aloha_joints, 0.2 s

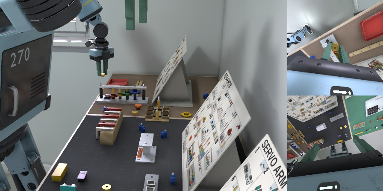R joints 115 14 -69 85 -78 115 -104, 430 -43 478, 0 0 -100, 0 -100 0, 110. L joints 41 123 -92 114 105 -29 129, 78 624 126, 0 0 -100, 55 84 0, 24. Torso joints 503. Base. Camera 650 -871 600, -22 91 -35, 97 24 0
[0.716, 2.143, -1.608, 1.991, 1.826, -0.511, 2.249, 0.22, 2.005, 0.242, -1.208, 1.483, -1.357, 2.000, -1.812, 1.00, 0.503, 0.000, 0.000, 0.000]

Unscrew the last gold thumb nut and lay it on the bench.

[0.836, 2.087, -1.684, 1.798, 1.959, -0.595, 1.872, 0.12, 2.005, 0.242, -1.209, 1.481, -1.358, 2.000, -1.813, 1.00, 0.503, 0.000, 0.000, 0.000]
